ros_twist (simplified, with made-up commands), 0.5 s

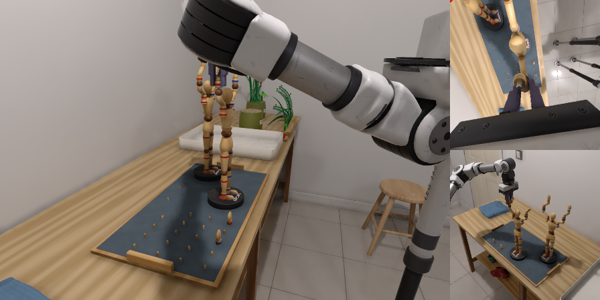R 655 -175 409, -2 1 -100, -100 -3 1, 18. Base. Camera 395 523 486, 30 -89 -34, -94 -33 1

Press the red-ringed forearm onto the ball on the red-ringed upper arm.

twist: {linear: {x: 0.000, y: 0.000, z: -0.026}, angular: {x: 0.00, y: 0.00, z: 0.00}}
gripper: {position: 0.000}
cmd_vel: {linear: {x: 0.000, y: 0.000}, angular: {z: 0.000}}
